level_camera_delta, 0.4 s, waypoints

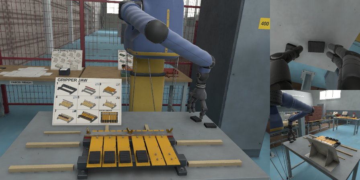R 446 550 1311, -1 100 0, -36 0 93, 78, tips 0 -51 177, 15 50 178, -15 50 178. Base. Camera 607, 1 30 95, 100 -5 0

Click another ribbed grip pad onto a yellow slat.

R504507506500499499499t500501499i500500500m500500500 B500500500
